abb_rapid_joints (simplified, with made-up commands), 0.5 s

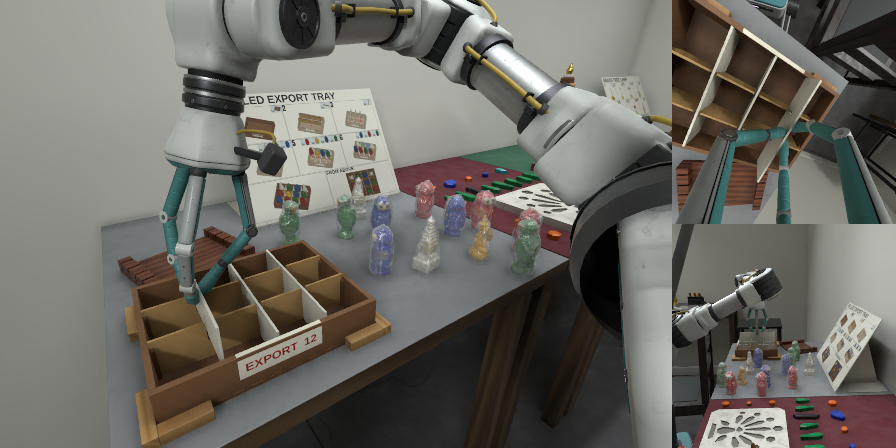R joints 141 31 -95 124 115 -73 23, 529 46 83, 7 22 -97, 37 90 24, 10, tips 0 -4 197, 14 7 200, -14 7 200. Torso joints 128. Base. Camera 197 229 320, 53 -74 -41, -81 -58 -1
MoveAbsJ [141.0,31.0,-94.5,123.5,115.1,-72.6,23.2], v10, fine, tool0;
g_MoveTo 10.3;
Set_thumb [0.0,-3.7,196.9];
Set_index [13.5,7.2,199.9];
Set_middle [-13.8,7.4,199.6];
Set_torso [128.5];
Set_base [0.0,0.0,0.0];

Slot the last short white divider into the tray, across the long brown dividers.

MoveAbsJ [139.8,31.1,-95.5,124.7,113.2,-71.5,24.0], v30, fine, tool0;
g_MoveTo 7.5;
Set_thumb [0.0,4.0,194.0];
Set_index [12.5,0.2,198.6];
Set_middle [-13.5,1.2,198.6];
Set_base [0.0,0.1,0.0];
